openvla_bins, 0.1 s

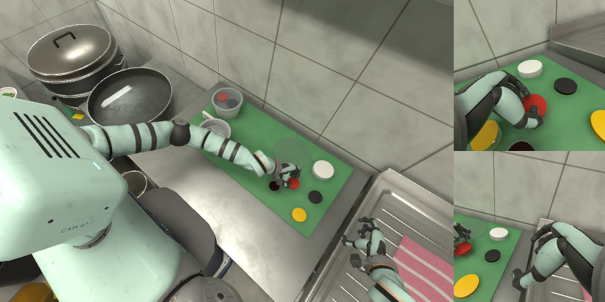R 365 226 609, -25 -6 97, 77 -61 16, 40, tips 13 3 97, 13 75 97, 5 37 63. L 257 121 801, 41 76 50, -74 60 -31, 12, tips 14 -22 90, 15 -55 90, 5 -37 62. Base. Camera 803, -3 -49 -87

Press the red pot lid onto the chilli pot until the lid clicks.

128 128 128 128 128 128 127 128 128 128 128 128 128 128 128 128 128 128 128 128 128 128 52 128 128 128 128 128 128 128 128 128 128 128 128
